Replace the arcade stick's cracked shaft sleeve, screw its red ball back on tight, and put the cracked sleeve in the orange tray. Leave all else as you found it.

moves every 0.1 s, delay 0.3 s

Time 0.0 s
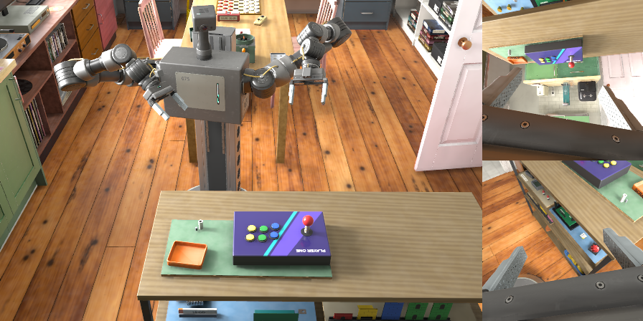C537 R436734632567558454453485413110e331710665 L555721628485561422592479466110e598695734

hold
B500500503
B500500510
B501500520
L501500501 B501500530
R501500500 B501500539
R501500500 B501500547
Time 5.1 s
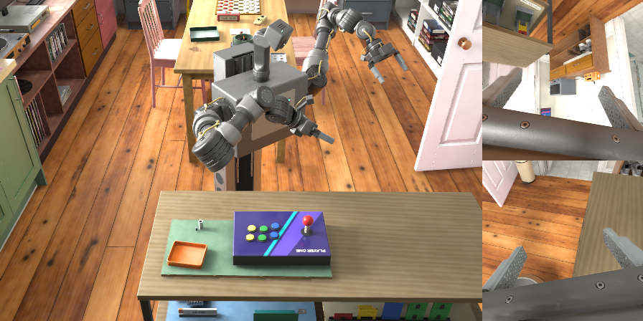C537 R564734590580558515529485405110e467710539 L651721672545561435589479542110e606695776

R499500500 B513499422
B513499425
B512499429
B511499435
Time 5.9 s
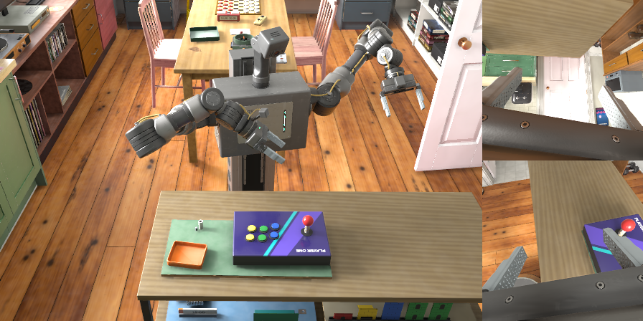C537 R525734565579558480487485402110e416710559 L639721604514561422598479501110e641695718

L501500502 B502500487
R502499502 L501500503
R501499501
hold
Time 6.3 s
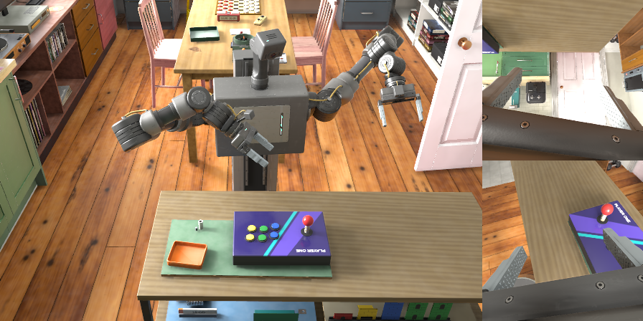C537 R517734563577558474479485403110e408710565 L633721592508561421598479493110e645695706

hold
hold
R500500500 L500499500
hold
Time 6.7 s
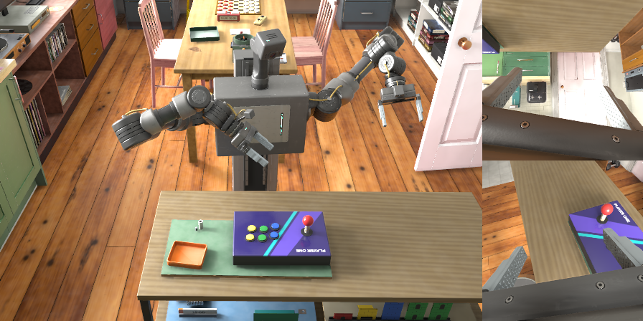C537 R518734563577558474479485403110e408710565 L634721592508561421598479493110e645695705

hold
hold
hold
R500498500 L500498500
R500494500e500494500 L500494500e500494500
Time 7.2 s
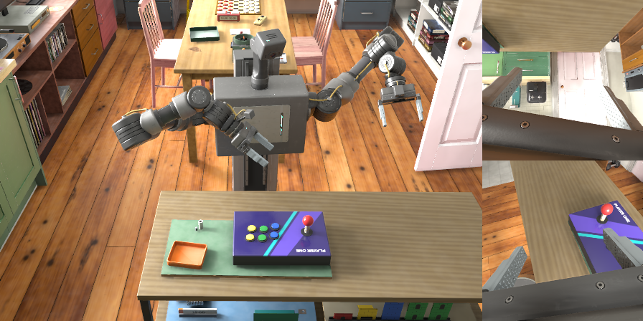C537 R518734563577558474479485403110e408710565 L634721592508561421598479493110e645695706

R500488500e500488500 L500488500e500487500
R500482500e500481500 L500482500e501481500
R499476500e500477500 L500476501e500477500
R500471500e500473501 L500471500e499474500
R500472501e500474501 L500472500e498474500
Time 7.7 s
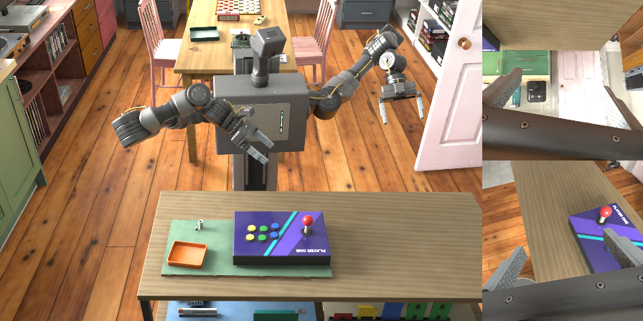C537 R518730563577558474479485403110e408708565 L634718592508561421598479493110e645693706

R500476501e500476500 L499476500e499477500
R500478500e500478500 L499478500e500478500
R500478500e500478500 L500478500e500478500
R500477500e500477500 L500477500e500477500
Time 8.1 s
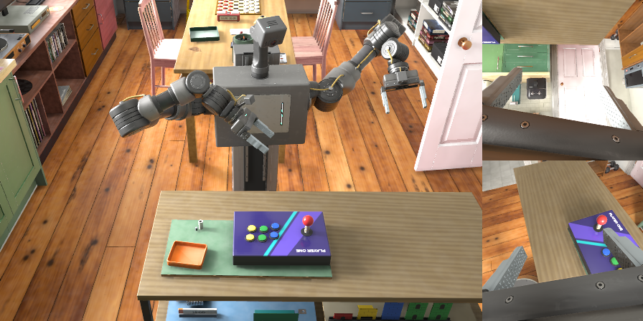C537 R518719563577558474479485403110e408697565 L634707592508561421598479493110e644683706

R500476500e500477500 L500477500e500477500
R500479500e500479500 L500478500e501478500
R500479500e500479500 L500478500e500478500
R500479500e500479500 L500479500e500479500
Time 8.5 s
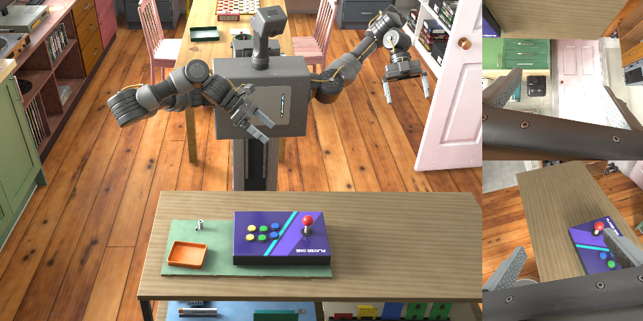C537 R518709563577558474479485403110e408686566 L634697592508561421598479493110e644672706

R500478500e500479500 L500479500e500479500
R499478500e500479500 L500478500e500479500
R499480500e500479500 L499479500e500479500
R500479500e500479500 L499479500e500479500
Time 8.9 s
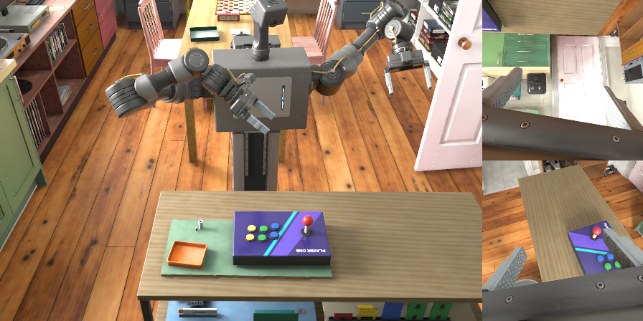C537 R518700563577558474479485403110e408677566 L634688592508561421598479493110e644663706

R500481500e500480500 L500481500e501480500
R500482500e500481499 L500483500e502481500
R500487500e500484499 L500487500e503484500
R500493500 L500493500e502491500
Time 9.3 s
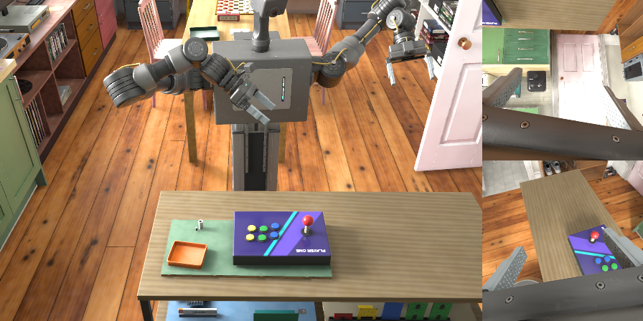C537 R518692563577558474479485403110e408669565 L634680592508561421598479493110e644655706

hold
L500499500
hold
hold
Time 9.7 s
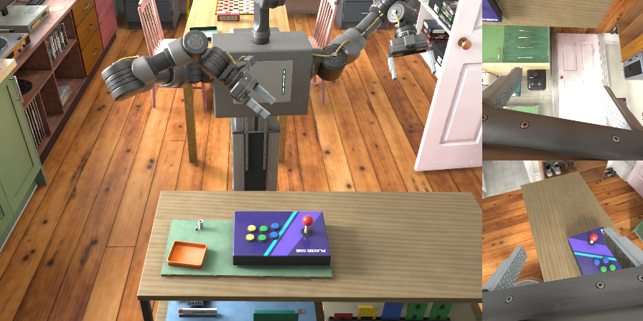C537 R518689563577559474479485403110e408665565 L634677592508561421598479493110e645650705

hold
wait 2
L501501498500501501500
L502503496500502502500
L504505494500503503500
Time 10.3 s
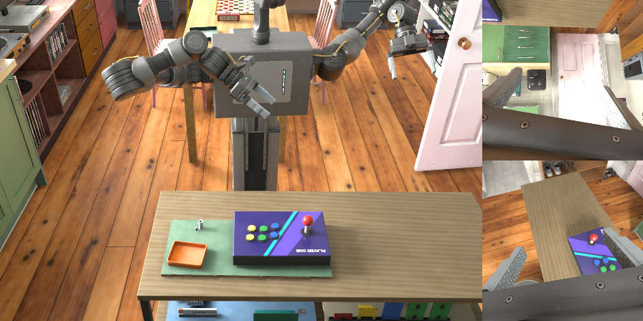C537 R518689563577558474479485403110e408665565 L634676592508561421598479493110e645650705

L505506491499504504500
L506508489499505505500e520520487
L505510486500506506500e523521483
L504514483500507506500e524523480
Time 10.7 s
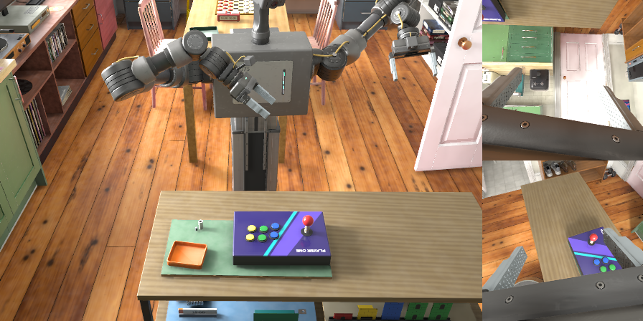C537 R518689563577558474479485403110e408665565 L635678590503561421598482490110e647652704

L504517480500507506500e524525476
L502519477500509507500e525529472
L500521473500510507500e524529467
L497524469501512507500e525531461
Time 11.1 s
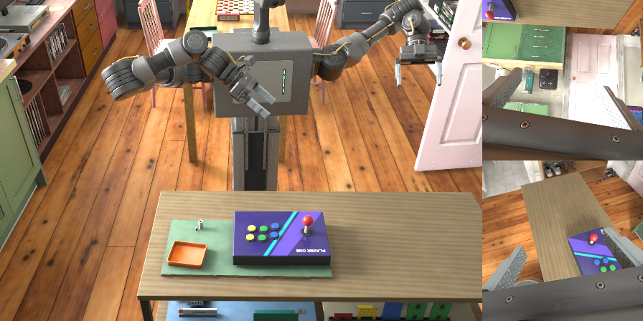C537 R518689563577558474479485403110e408665565 L637683583490560421598491480110e658664695

L492527466501513506500e523531456
L487530464502514506500e521533450
L481533462502516505500e517532446
L474534459502517504500e514530441
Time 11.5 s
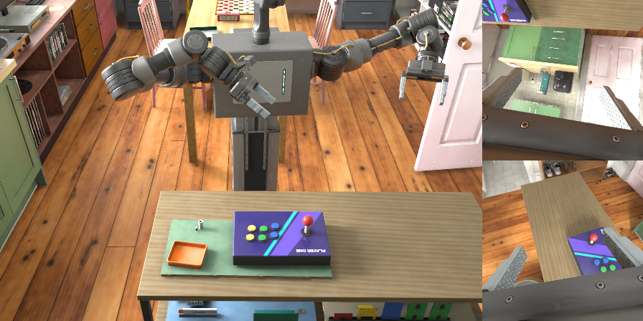C537 R518689563577558474479485403110e408665565 L636691573473560424594500467110e666673685

L467535458502518502500e509527436
L461535459502519501500e503525434
L454536460503521500500e498521430
L448537461503522498500e490516427
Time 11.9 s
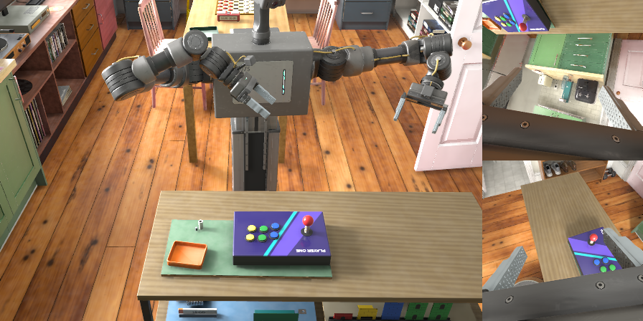C537 R518689563577558474479485403110e408665565 L626707555451559436582507444110e673688656

L444535464502523496500e485509427
L441535469501523494500e480507428
L440533473501524492500e473501428
L439532478501524491500e468496430
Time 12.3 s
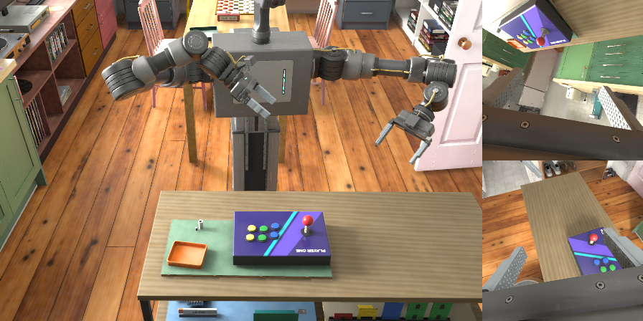C537 R518689563577559474479485403110e408665565 L606722540436563456562508422110e670695627

L440531482500524489500e462492434
L443530486499524488500e459489439
L447528489499524486500e453484442
L453526491498523485500e450483448
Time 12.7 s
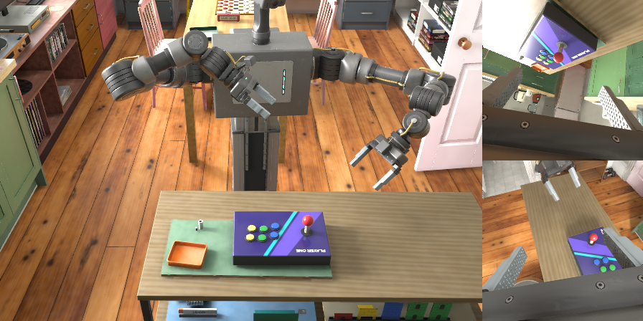C537 R518689563577559474479485403110e408665565 L585733531432570477537505407110e661695606

L459523492497522485500e449481455
L465522494497521485500e449478462
L470518495496521484500e448475467
L476515494496519484500e447477472
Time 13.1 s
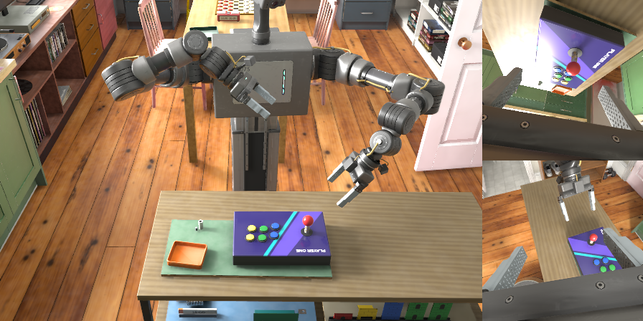C537 R518689563577558474479485403110e408665565 L564744527442581496504498400110e642689583

L480512494495518484500e449479477
L484509493495516484500e451480482
L488506493495515485500e453480486
L491504493496514486500e457483490
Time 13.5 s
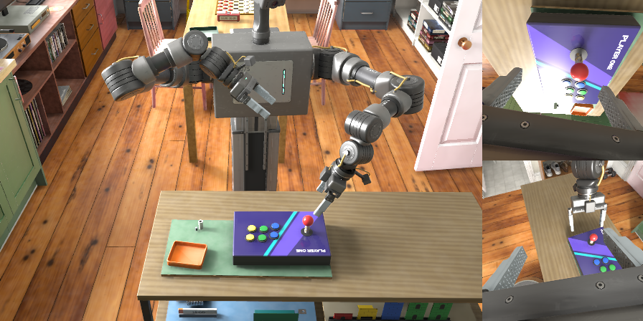C537 R518689563577559474479485403110e408665565 L553752525461592506476496403110e622681569

L494501492496512487500e461484493
L496499492496510488500e465487495
L496498493496509490500e470488497
L497498494496508492500e476489499
